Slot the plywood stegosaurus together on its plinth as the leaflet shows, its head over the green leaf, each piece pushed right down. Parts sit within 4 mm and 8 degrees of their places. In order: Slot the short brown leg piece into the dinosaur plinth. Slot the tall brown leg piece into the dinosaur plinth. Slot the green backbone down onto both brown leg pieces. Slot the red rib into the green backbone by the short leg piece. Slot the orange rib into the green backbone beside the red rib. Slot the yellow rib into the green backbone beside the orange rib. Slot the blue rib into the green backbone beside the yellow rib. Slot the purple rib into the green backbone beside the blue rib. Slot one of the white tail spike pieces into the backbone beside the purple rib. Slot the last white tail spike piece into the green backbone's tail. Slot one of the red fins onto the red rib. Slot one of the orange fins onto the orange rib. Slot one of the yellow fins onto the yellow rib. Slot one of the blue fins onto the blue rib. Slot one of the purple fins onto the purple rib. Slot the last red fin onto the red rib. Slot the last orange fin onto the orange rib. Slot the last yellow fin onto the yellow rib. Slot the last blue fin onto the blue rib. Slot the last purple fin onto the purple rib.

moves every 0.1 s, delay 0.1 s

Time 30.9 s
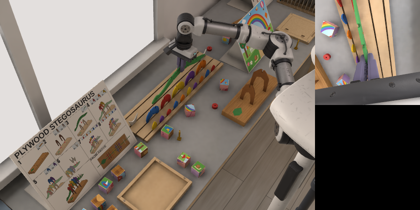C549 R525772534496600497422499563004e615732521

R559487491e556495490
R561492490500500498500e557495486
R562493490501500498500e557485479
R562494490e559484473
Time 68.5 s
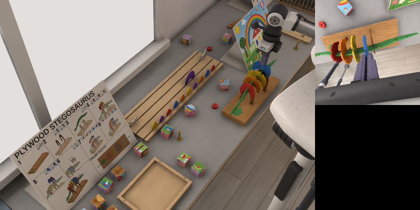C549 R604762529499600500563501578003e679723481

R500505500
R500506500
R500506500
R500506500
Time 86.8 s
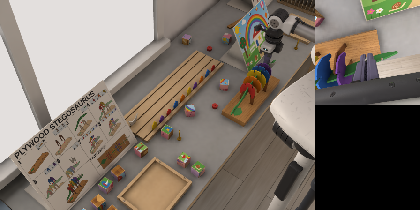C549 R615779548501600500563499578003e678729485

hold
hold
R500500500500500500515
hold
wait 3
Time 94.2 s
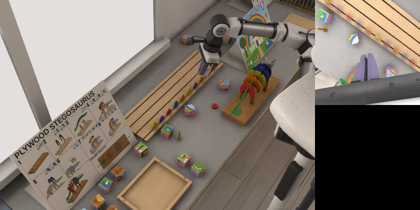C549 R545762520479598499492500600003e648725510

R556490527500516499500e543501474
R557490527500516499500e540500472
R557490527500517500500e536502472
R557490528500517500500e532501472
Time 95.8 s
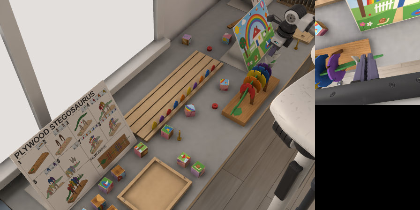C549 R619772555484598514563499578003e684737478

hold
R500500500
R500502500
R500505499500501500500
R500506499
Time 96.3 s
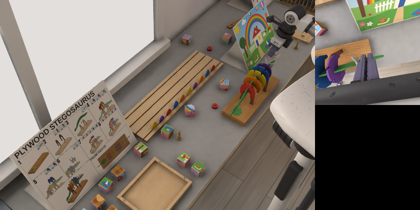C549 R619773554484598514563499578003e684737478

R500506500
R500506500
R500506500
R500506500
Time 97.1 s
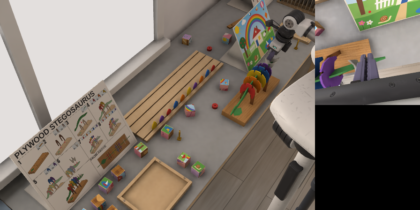C549 R619778554484598514563499577003e685740478

R500505500
R500506500
R500505500
hold
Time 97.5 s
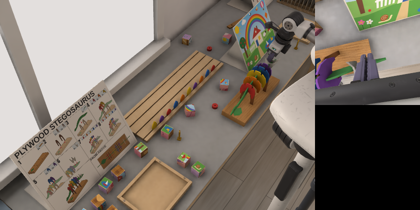C549 R619781554484598514563499577003e685741477

hold
R500500500500500500515
hold
hold
hold
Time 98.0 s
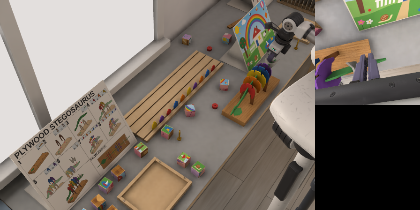C549 R619781554484598514563499577018e685741477

hold
R502488498
R505469496
R497462498499507499500e495476504
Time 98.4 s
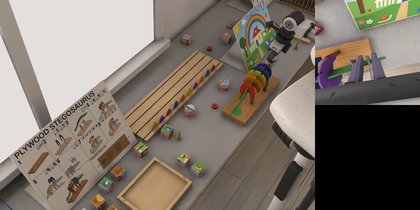C549 R620775554484598514563499577018e685738477

R480468503498517498500e486468515
R467483507497524498500e479472524
R463499508497528498500e476480527
R463510508497529498500e475485527
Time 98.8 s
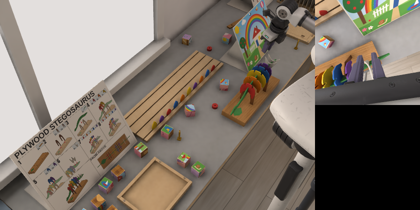C549 R609767556491599514584500554018e677727486

R462514507497528499500e473490528
R462516507496528499500e471493528
R462517507496529499500e469495528
R461517507496529500500e467496527
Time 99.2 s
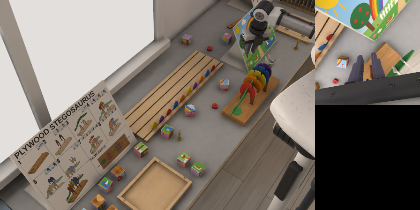C549 R592773559499599511599500514018e665724498

R461518507497529501500
R461519507497529501500
R461520507496528501500
R461521507496528501500
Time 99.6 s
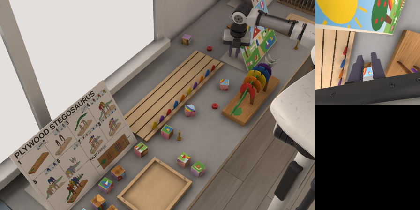C549 R576781562501600505596500472018e650725509

R461521507497529502500e466509519
R466522506498525502500e472508514
R475523504499518502500e479510511
R486518503499511501500
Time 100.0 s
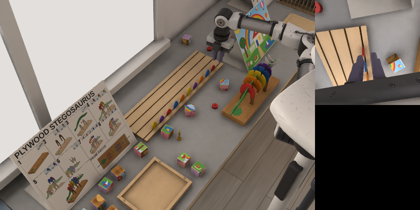C549 R561791565500600501580500440018e638729515

R494508501
hold
hold
R501501500
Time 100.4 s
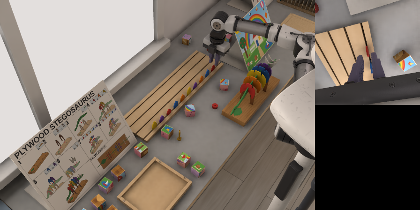C549 R560793565500600501578501437018e636730516

R500510500
R500518500
R500517500
R500511500
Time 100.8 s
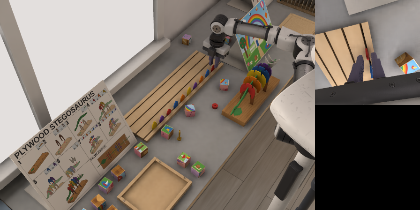C549 R560798565500600501578501437018e637734517

R500505500
hold
hold
R500500500500500500482
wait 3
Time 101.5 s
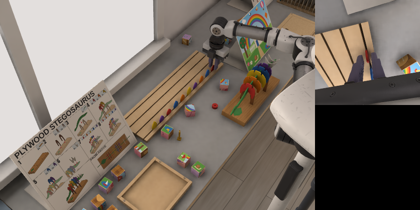C549 R560800565500600501578501437018e637734517

hold
hold
hold
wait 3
R500489500
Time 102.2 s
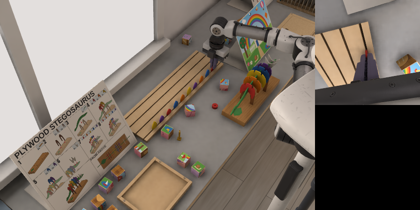C549 R560800565500600501578501437003e637734517

R501477498e501485497
R506463489e510478492
R511455477e518473487
R516457465
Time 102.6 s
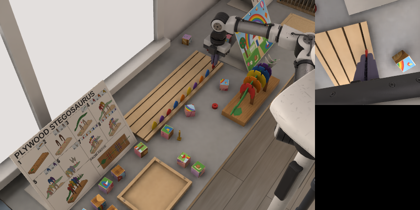C549 R561788562499600501578501437003e641726514

R519464458
R522471453e531480477
R523474451e532481474
R524475450e531484473
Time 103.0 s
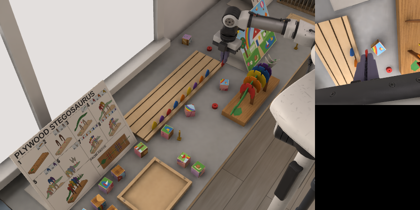C549 R570773544499600502578501438003e654717504

R524477449e530486471
R523479449e529488470
R523481450e526491470
R520490458
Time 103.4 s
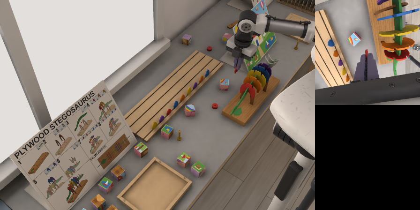C549 R579764522499600502578502438003e667712491

R515499468
R507502483
R502501494
hold
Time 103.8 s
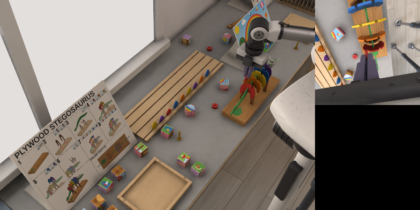C549 R584762511500600501578501437003e671712486

hold
hold
R500502500
R500505500
R500506500
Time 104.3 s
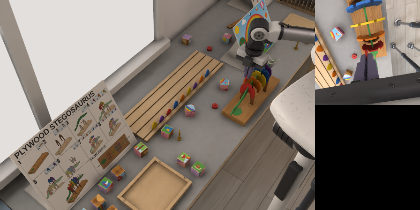C549 R585764511500600501578501437003e672713486

R500506500
R500505500
R500505500
R500506500
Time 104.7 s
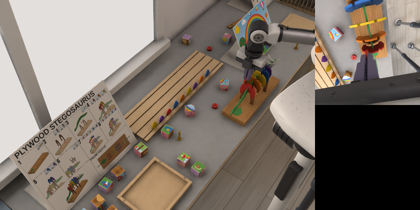C549 R585766511500600501578501437003e672714486

R500506500
R500506500
R500506500
R500506500
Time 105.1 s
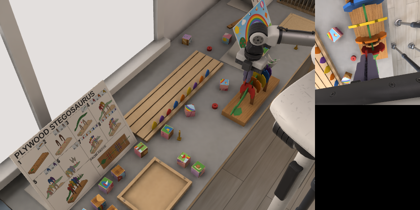C549 R585769511500600501578501438003e672715487

R500504500
hold
hold
R500500500500500499515
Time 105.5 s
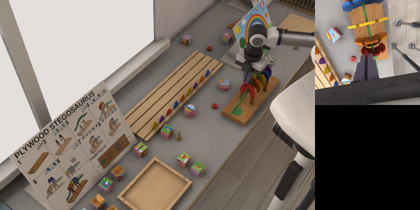C549 R585770511500600501578501438003e672715487

hold
R500500500500500500500
hold
hold
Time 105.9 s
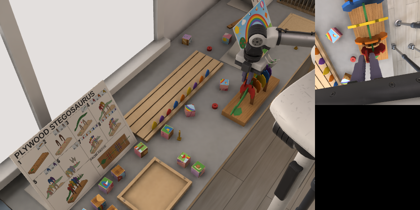C549 R585770511500600501578500438018e672715487

hold
hold
R500493500
R500482500e499491496
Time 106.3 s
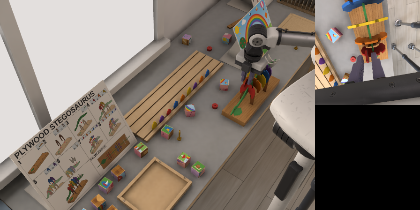C549 R585768511500600501578500438018e672715487

R491479509e490491506
R476485521e476504528
R466500530e467511538
R463516531e465509535
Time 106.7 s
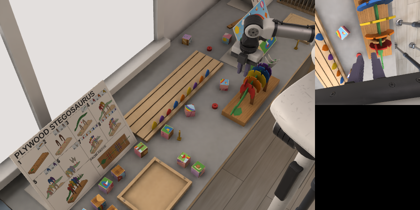C549 R576763519500600500578500437018e663715496

R465524530e466508530
R465527530e466509527
R466530530500500500500
R466531529
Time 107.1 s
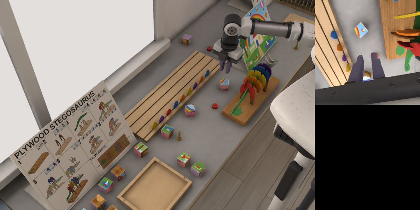C549 R561774531500600500578499437018e648719508

R467531528
R467532528
R472529525e469514515
R479525519
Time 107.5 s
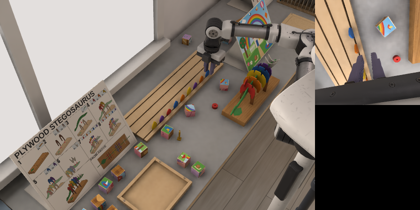C549 R548787543501600499578499437018e634727516

R487516511
R495508505
hold
hold
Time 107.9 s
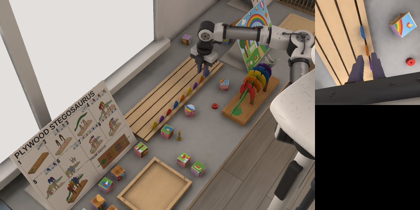C549 R545791546500600500578500437018e630729518

R500501500
R500510500
R500519500
R500518500501500501500
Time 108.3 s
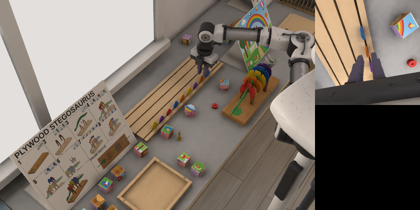C549 R545795546500600500578500437018e630731518

R499511500
hold
hold
hold
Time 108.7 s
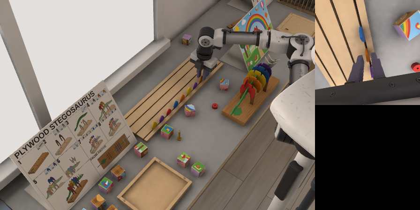C549 R544798546499600501578501437018e631733518

R501500500500500500482
hold
hold
hold
hold
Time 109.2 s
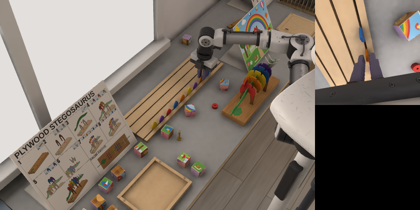C549 R544798546499600501578501437004e631733518

hold
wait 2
R500489500
R502477499e502486497
R510464495e509478493
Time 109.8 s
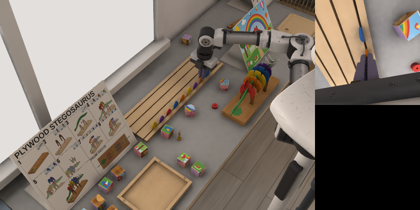C549 R545795546499600501578501437003e631730518

R519456489e519475488
R529456482
R535462478
R539467476
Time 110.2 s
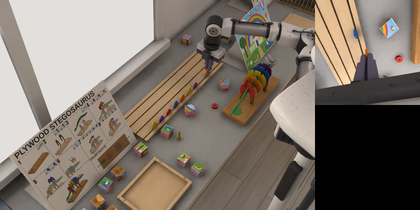C549 R554778540499600502578502437003e643721511

R541470475499500499500e537484475
R542472474e537485472
R542473474e537489470
R543475474e537494468
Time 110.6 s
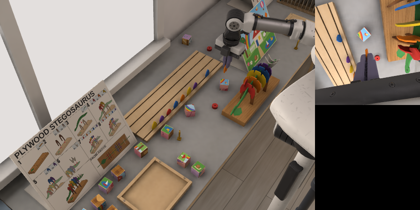C549 R571765530500600502578501437003e659715499

R543478474e535496466
R536488477
R527498483
R515502491499500499500
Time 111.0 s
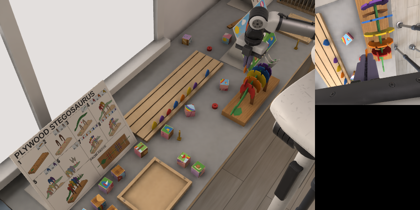C549 R587758519500600501578501437003e672716487

hold
hold
hold
hold
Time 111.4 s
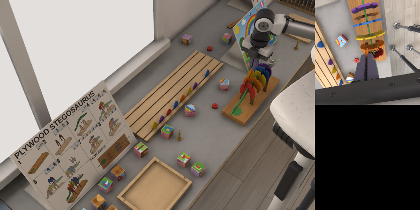C549 R590758518501600501578500437003e673716486

R500503501
R500505501
R500506500
R500505500
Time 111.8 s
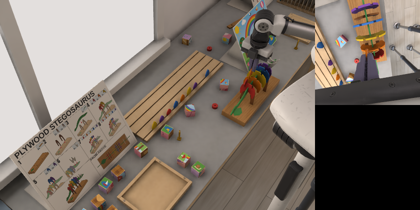C549 R590760518500600501578500437003e673717486

R500506500
R500506500
R500506500
R500506500
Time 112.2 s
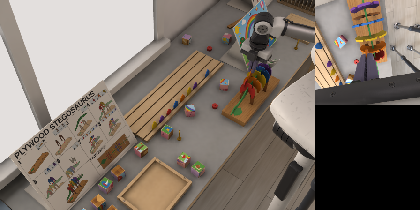C549 R590762518500600501578500437003e674718486

R500506500
R500505500
R500505500
R500505500
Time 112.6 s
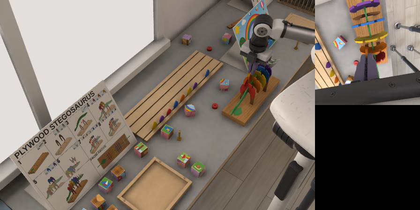C549 R590765518501600501578500437003e674719487

hold
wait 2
R500500500500500500515
hold
hold
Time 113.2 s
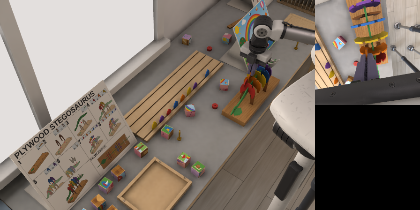C549 R590765518500600501578500437003e674719487

hold
hold
R500493500
R500482500
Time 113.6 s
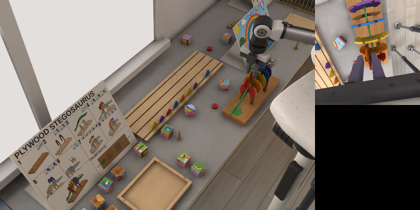C549 R590765518500600501578500437018e674719487

R486480502e487484507
R464487505
R449502508
R446518508
